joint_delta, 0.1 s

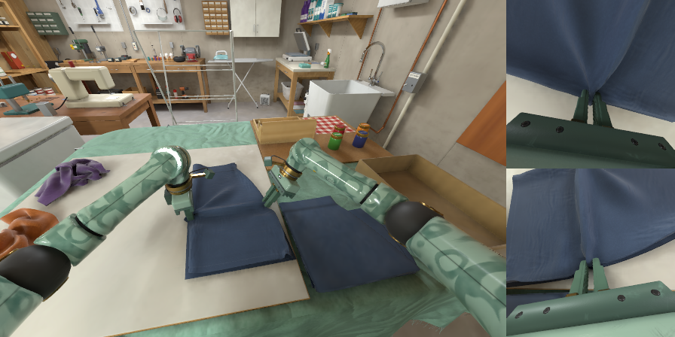R joints 72 27 -55 70 120 -103 -34, 588 -116 819, -12 53 -84, 98 18 -2, 10. L joints 71 21 -55 83 106 -134 19, 571 138 819, 0 0 -100, -98 -19 0, 10. Torso joints 230. Base. Head -8 38. Camera 199 -12 1276, 78 -11 -62, -14 -99 0

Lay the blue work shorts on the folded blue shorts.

R498500497498501497502496 L499501498500503499501496 B500500500
